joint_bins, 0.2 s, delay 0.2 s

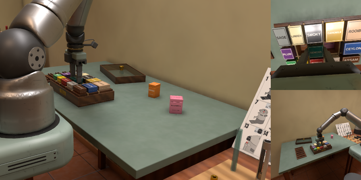R joints -29 51 36 91 -36 51 77, 380 461 69, 0 0 -100, 4 -100 0, 47. Torso joints 531. Base. Camera -112 -650 411, 56 77 -31, 81 -58 4

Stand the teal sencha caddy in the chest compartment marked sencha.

128 128 128 128 128 128 128 86 128 128 128 128
